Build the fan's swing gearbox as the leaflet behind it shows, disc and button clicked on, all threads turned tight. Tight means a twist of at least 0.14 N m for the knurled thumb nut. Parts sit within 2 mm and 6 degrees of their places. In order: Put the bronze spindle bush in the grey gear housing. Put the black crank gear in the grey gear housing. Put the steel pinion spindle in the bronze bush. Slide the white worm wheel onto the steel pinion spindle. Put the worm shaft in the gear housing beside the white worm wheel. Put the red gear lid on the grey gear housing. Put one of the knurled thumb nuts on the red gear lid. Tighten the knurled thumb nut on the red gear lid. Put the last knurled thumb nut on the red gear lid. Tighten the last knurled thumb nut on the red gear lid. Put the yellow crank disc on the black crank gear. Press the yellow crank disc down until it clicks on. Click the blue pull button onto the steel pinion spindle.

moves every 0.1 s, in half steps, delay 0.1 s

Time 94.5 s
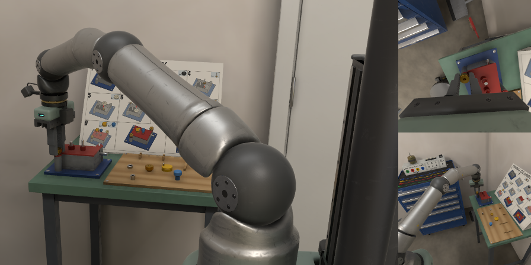C519 R410615542500600500551500586021e462539470

R498500499500606500500
R498500499500606500500
R498500499500606500500
R498498499500606500500
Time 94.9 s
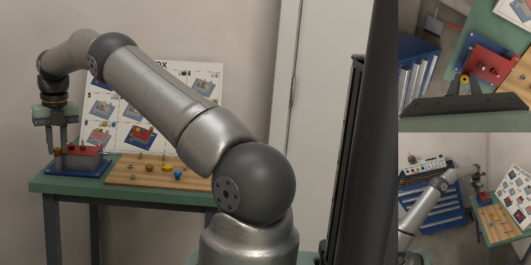C519 R410615542500600500597500522021e460539468

R498498499500606500500
R498498499500606500500
R498498499500606500500
R498498499502606501500
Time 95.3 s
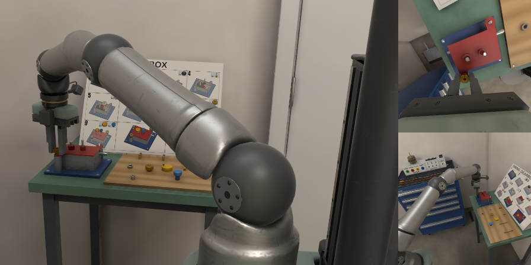C519 R410615542500600500584500445021e457540467

R498498499502606501500
R498498499500606500500
R498498499500606500500
R498498499500606500500
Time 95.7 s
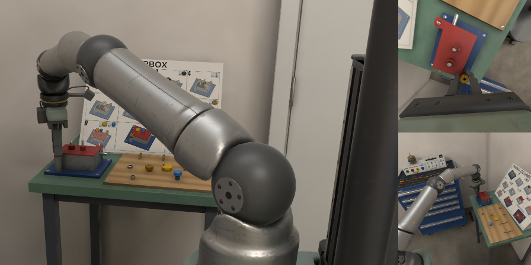C519 R410615542500600500508500400021e455541465

R498498499500606500500
R498498499500590500506
R498498499500516500500
R502500501500438500500
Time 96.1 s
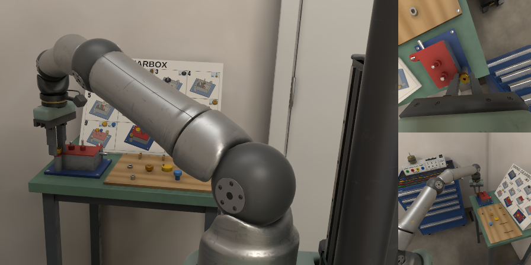C519 R409615541500600500458500409027e454542464

R502502501500402500500
R500500500500394500500
R500500500500392500500
R502500501500394500500
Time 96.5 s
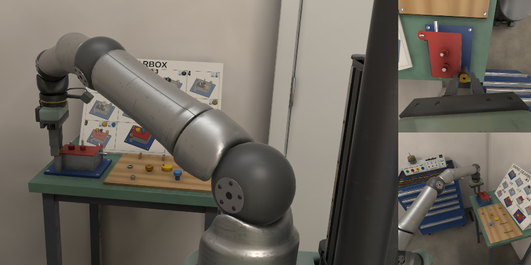C519 R410615541500600500534500406027e456540465

R500500500500394500500
R500500500499394502500
R500500500499394502500e504498505
R500500500500394500500
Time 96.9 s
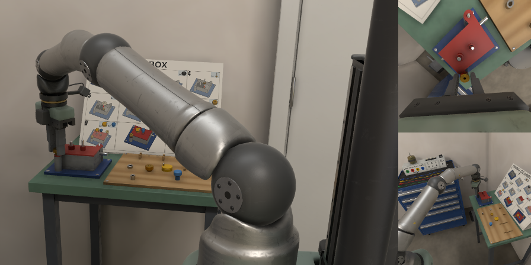C519 R410615542499600500591500459027e458539467

R498500499501394498500
R502498501500394500500
R500500500500394500500
R500500500500394500500
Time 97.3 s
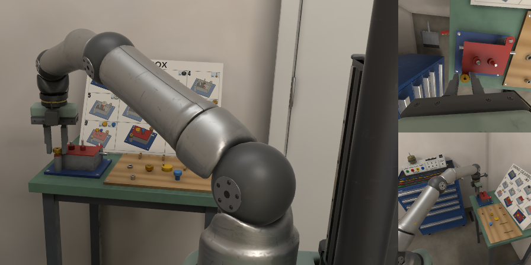C519 R410615542500600500596500528027e460539468

R500500500500394500500
R500500500500394500500
R500502500500394500500
R500500500500394500500
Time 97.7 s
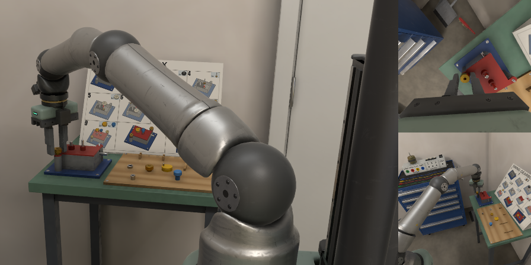C519 R410615541500600500546500589027e462538470

R500500500500394500500
R500500500500394500500
R500500500500394500500
R500500500500394500500
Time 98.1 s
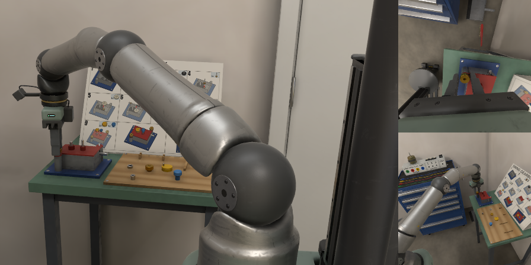C519 R410615542500600500468500595027e464538472

R500500500500394500500
R500502500500394500500
R500500500500394500500
R502500501500394500500
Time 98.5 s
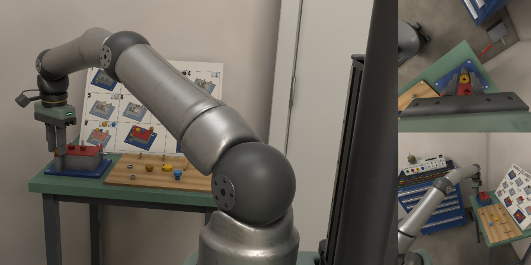C519 R410615541500600500409500542027e467539474

R500500500500394500500
R500500500500402500500
R500500500500440500500
R500500500500480500500
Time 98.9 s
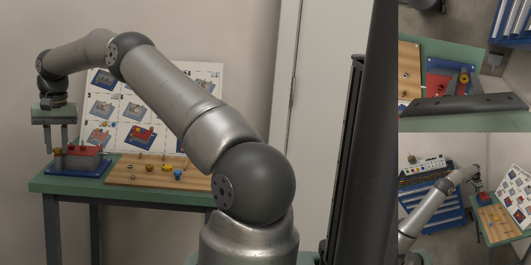C519 R410615542501600500405500468027e468539475

hold
hold
R500500500502544501489
R500500500502590501500
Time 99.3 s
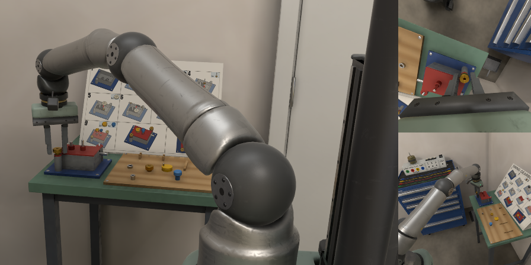C519 R410615542500600500402500479021e468539475

R498498499500606500500
R498498499500606500500
R498498499500606500494
R498498499500604500500
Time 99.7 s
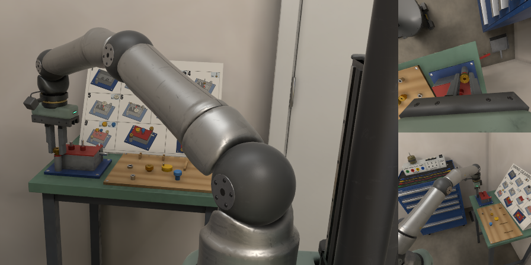C519 R410615542500600500412500547021e466539473

R498498499500604500500
R498498499500602500500
R502500501500472500500
hold
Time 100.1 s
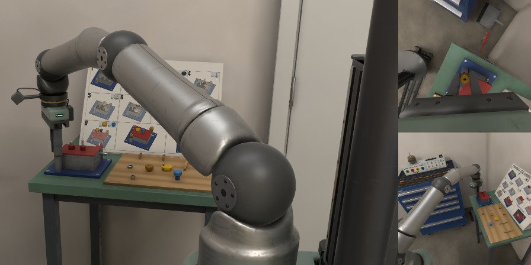C519 R409615541500600500446500584021e465539472

hold
hold
hold
R502500501500538500500
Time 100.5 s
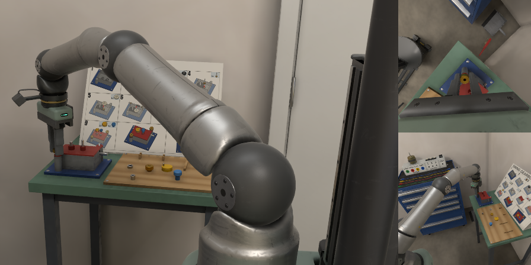C519 R409615541500600500435500576020e465538472

R503500502500574500500
R503500502501588498500
R503500502501586498500
R500500500499470502500
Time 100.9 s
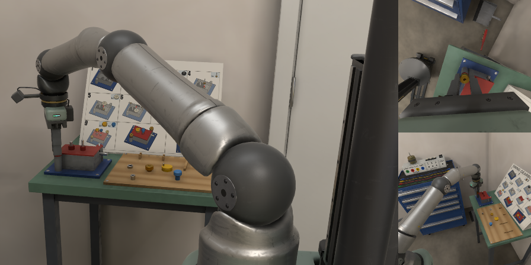C519 R410615542500600500480500598021e464538471

hold
R498500499500474500500
hold
hold
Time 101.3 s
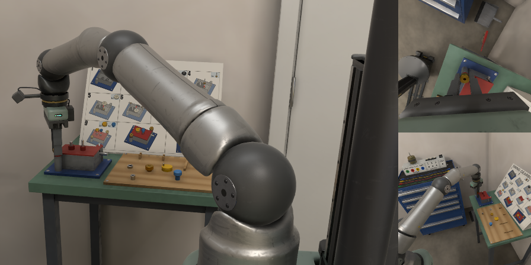C519 R410615542500600500460500592020e464538472

R500500500500534500500
R500500500500570500500
R500500500500584500500
R500500500500586500500
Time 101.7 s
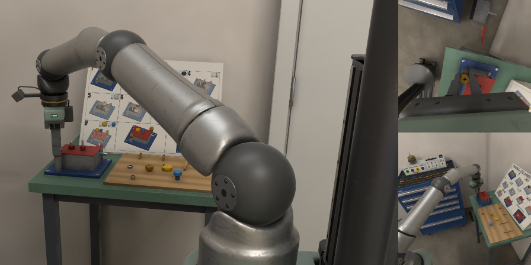C519 R410615542500600500492500600021e463538471

R498500499500584500500
R501500498500584500500
R501500498500584500500
R499500497500584500500
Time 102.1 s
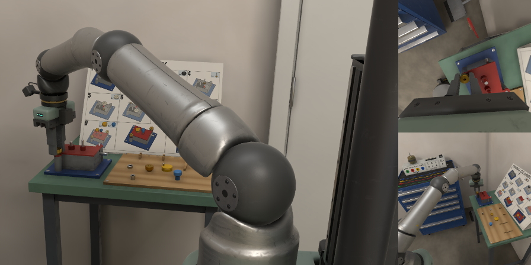C519 R410615542500600500553500585021e462538469

R498500499498584499500
R498500499498578499500
R498500499500550500500
hold
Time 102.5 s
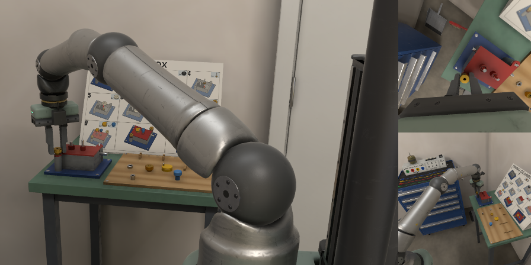C519 R410615542501600500591499542021e460539469

hold
hold
R498500499500500500510
hold
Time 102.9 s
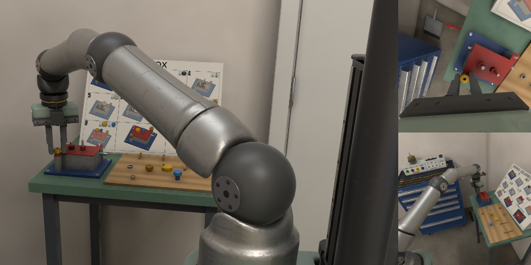C519 R409615542500600500592499539031e460539468

hold
hold
R500486500
R500462500
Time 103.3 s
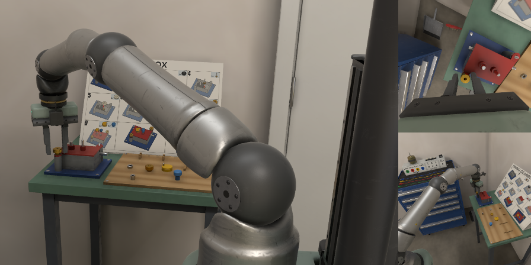C519 R409614541501600500592499539031e460539468

R518452501500494500500
R549462503500484500500
R576482505500476500505
R589504506500470500500
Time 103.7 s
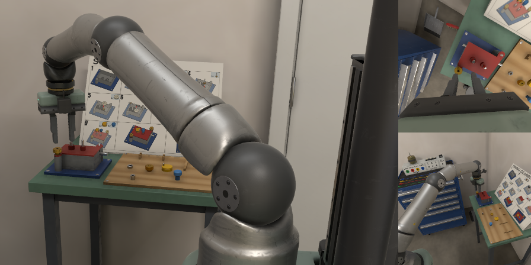C519 R421607542500600500586500551036e465528467

R594520506500468500500
R594524506500468500500
R594522506500468500500
R595522507500468500500
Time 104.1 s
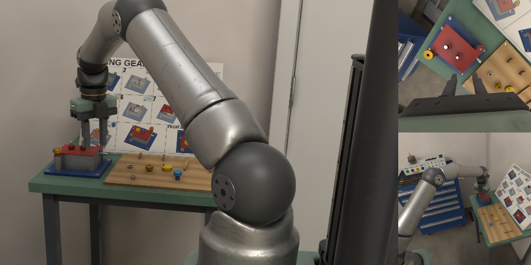C519 R442612544500600501571500571036e475518468

R595522507500468500500
R595522507498468499500
R589522506498470499500
R580522505500474500500
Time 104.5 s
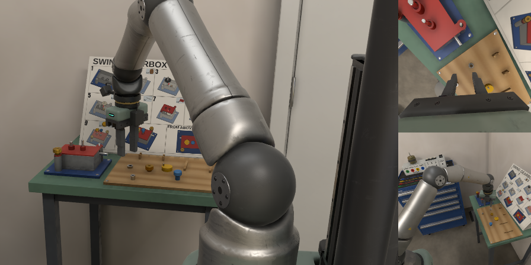C519 R460616545500600500554500584036e486514470

R561520503500480500500
R537520503500488500500
R518518501
R505510499501498498500
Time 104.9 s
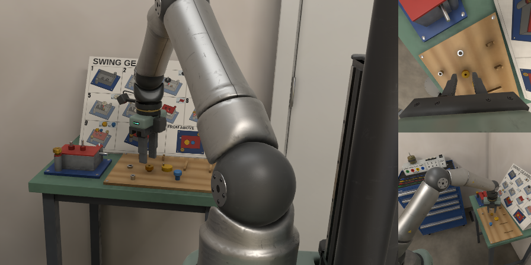C519 R470621546500600500545500589036e491513472

hold
R499498502500500500500
hold
R500500500
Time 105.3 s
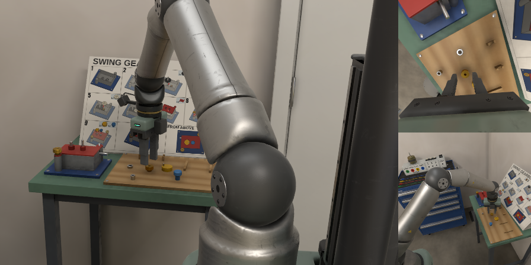C519 R470621546500600500545500589036e491513472

hold
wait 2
R500514500
R502526501
R502528501
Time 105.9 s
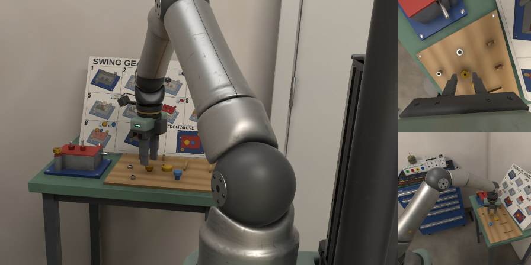C519 R470624546500600500545500589036e491515473

R500520500
R500510500
hold
R500500500500502500464
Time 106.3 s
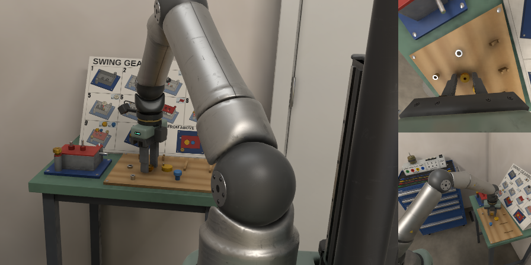C519 R470626546500600500545500589036e491516474

hold
R500500500500500500500
hold
hold
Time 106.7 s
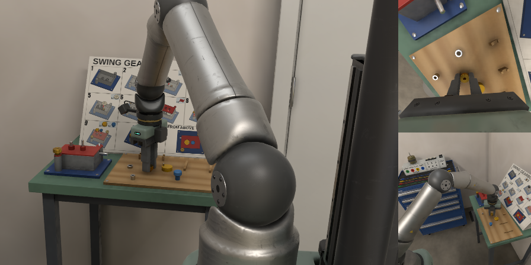C519 R470626546500600500545500589020e491516474

hold
R487484506500494500500
R472468512500486500500
R458466517500476500500
R445474523500470500500
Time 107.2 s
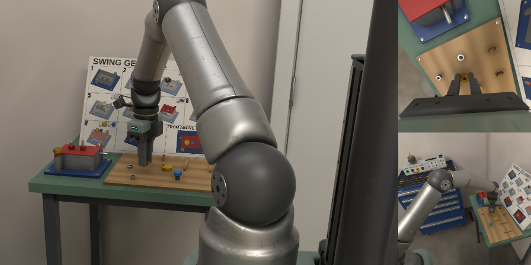C519 R463620549500600500533500594020e489517474

R440478528500466500500
R438478527500466500500
R440478528500466500500
R438478527500466500500
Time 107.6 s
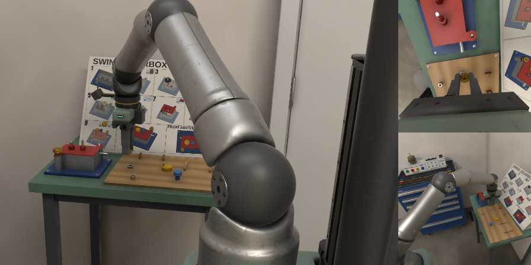C519 R449615555500600500507500600020e485524477

R438478527500468500500
R438478527502468501500
R444482525502470501500
R453486521500474500500
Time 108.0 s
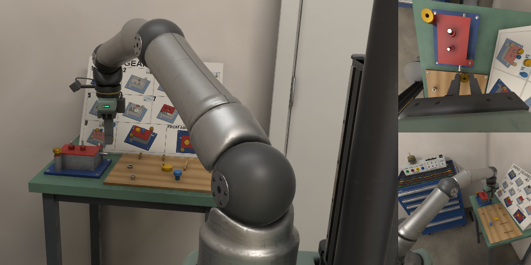C519 R437611560500600500484500599020e479537480

R469498514500482500500
R484510507500490500500
R494508503
hold
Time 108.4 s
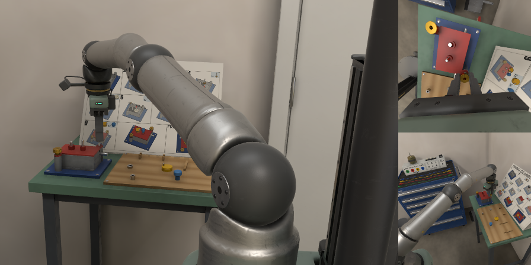C519 R433612562500600500477500597020e476547482

R500500500
hold
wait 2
R502502501
R502504501
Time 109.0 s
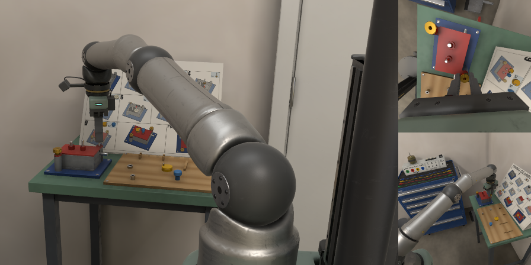C519 R433612562500600500477500597020e476547482

R500508500
R500512500
hold
hold
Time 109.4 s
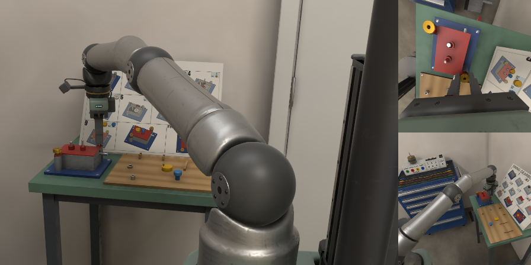C519 R433614562500600500477500597020e476547482

hold
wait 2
R500502500500546500509
R500502500500592500500
R500502500500608500500
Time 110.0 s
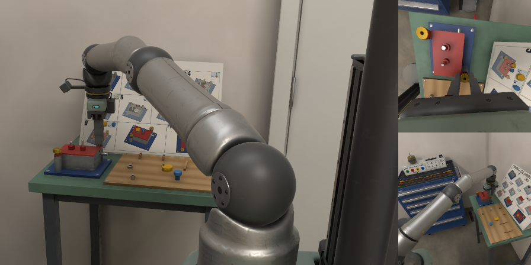C519 R433614562500600500511500599021e476547482

R500502500500610500500
R502502501500610500500
R502502501500608500500
R500502500500608500500
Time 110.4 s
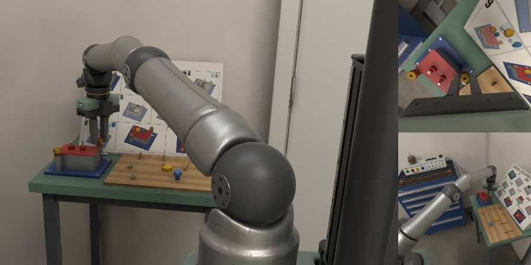C519 R433614562500600500586500550021e475547481

R500502500500610500500
R500504500500610500500
R502504501500610500500
R502504501498608499500
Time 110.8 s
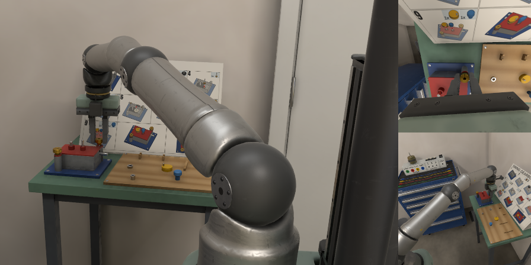C519 R433614562500600500595500470021e473547481

R500504500498610499500
R500504500501610498500
R500504500501608498500
R500504500500610500500
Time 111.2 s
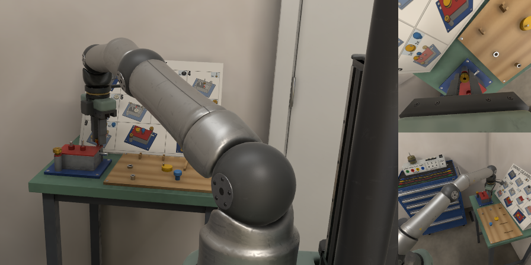C519 R433614562500600500542500409021e472548480

R500504500500610500500
R500504500500610500500
R500504500500608500500
R500504500500608500500
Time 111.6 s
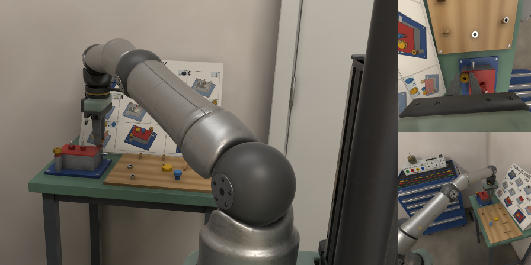C519 R433614562500600500471500404021e471548480

R500504500500596500510
R500504500500520500507
R500504500500440500500
R502498501500404500500
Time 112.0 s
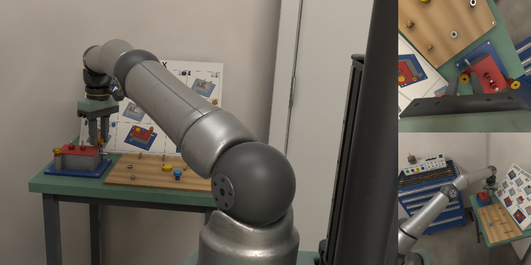C519 R434615561500600500464500407028e471548479

R500498500500396500500
R500500500500396500500
R500498500500398500500
R500498500500398500500
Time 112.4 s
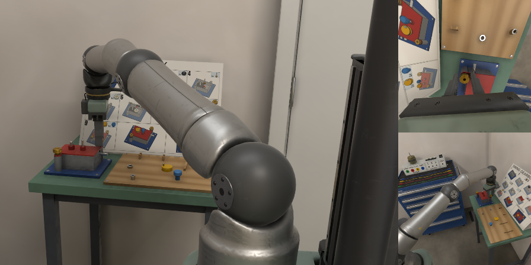C519 R434614562500600500540500409028e472548480

R500500500500396500500
R500500500500396500500
R500500500500398500500
R500500500500398500500
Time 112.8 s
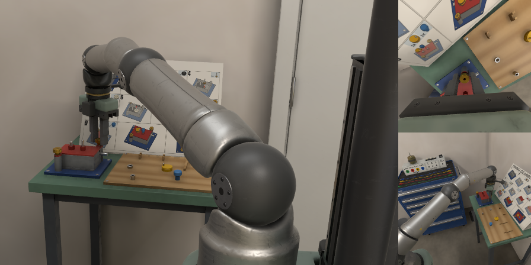C519 R434614562500600500593500464028e473547481

R500502500500398500500
R500502500500398500500
R500500500500396500500
R500500500500396500500
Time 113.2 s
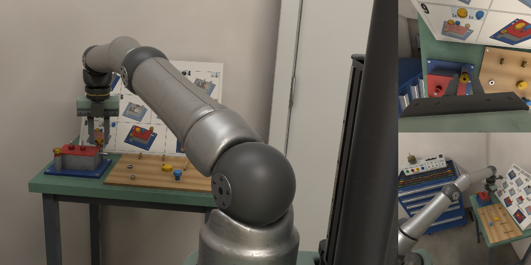C519 R434614562500600500591500540028e474547481

R500500500500398500500
R500500500500398500500
R500500500500396500500
R500500500500396500500
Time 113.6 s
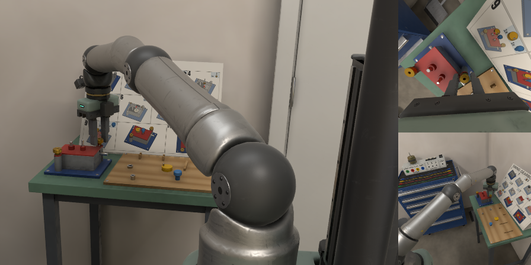C519 R434615562500600500536500593028e476546482

R500500500500398500500
R500500500500398500500
R500500500500396500500
R500500500500396500500
